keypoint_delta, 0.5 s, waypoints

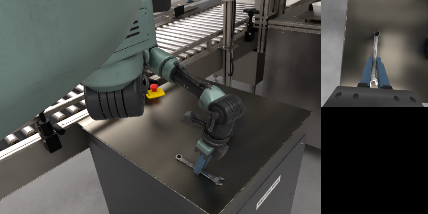R 56 566 586, -24 94 25, 72 0 70, 13. Camera 1420, -5 51 86, 99 10 0

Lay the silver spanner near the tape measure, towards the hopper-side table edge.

R503448504508499508490499490
